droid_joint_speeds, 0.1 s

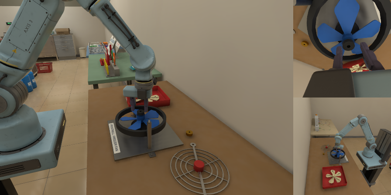R joints 1 31 -9 112 -4 44 94, 524 -65 117, 0 0 -100, -87 50 0, 42. Torso joints 522. Base. Camera 356 -621 429, 28 87 -41, 95 -31 -2

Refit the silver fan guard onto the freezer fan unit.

[0.59, -0.05, 0.42, -0.48, -0.53, 0.57, -1.23, 0.42, -0.003, 0.000, 0.000, 0.00]
